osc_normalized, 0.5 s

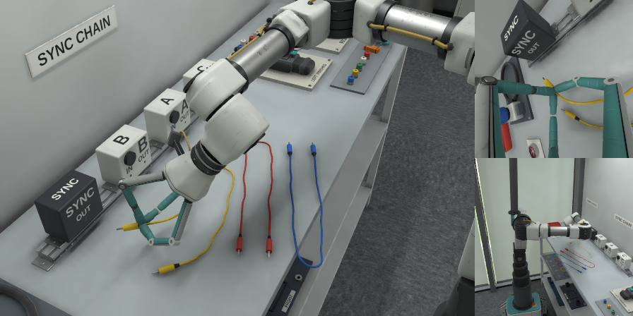R 569 200 51, 50 42 -76, -63 -42 -65, 1, tips 0 -4 164, 8 3 167, -7 3 167. Base. Camera 90 590 714, 42 -64 -64, -83 -55 0

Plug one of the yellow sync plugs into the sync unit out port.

[0.132, 0.080, -0.006, 0.128, -0.091, -0.477, 1.00, 0.000, 0.000, 0.000, -0.006, -0.001, -0.003, 0.000, 0.000, 0.000, 0.000, 0.000, 0.000]
